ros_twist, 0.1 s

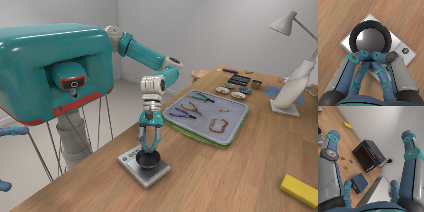R 410 -338 246, 85 52 -7, 52 -86 2, 126, tips 0 -73 123, 72 0 123, 0 72 123, -72 0 123. L 482 -4 52, 32 -51 -80, -31 -85 42, 5, tips 0 9 123, 8 0 123, 0 -9 122, -8 0 123. Camera 754 -365 480, -48 72 -50, 82 57 4

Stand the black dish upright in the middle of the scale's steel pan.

right_twist: {linear: {x: 0.000, y: 0.000, z: 0.000}, angular: {x: 0.00, y: 0.00, z: 0.00}}
right_gripper: {position: 0.126}
right_thumb: {thumb_x: 0.000, thumb_y: 0.000, thumb_z: 0.000}
right_index: {index_x: 0.000, index_y: 0.000, index_z: 0.000}
right_middle: {middle_x: 0.000, middle_y: 0.000, middle_z: 0.000}
right_ring: {ring_x: 0.000, ring_y: 0.000, ring_z: 0.000}
left_twist: {linear: {x: -0.003, y: -0.006, z: -0.024}, angular: {x: 0.00, y: 0.00, z: 0.00}}
left_gripper: {position: 0.000}
left_thumb: {thumb_x: 0.000, thumb_y: 0.000, thumb_z: 0.000}
left_index: {index_x: 0.000, index_y: -0.010, index_z: 0.001}
left_middle: {middle_x: 0.000, middle_y: 0.000, middle_z: -0.010}
left_ring: {ring_x: 0.000, ring_y: 0.000, ring_z: 0.000}
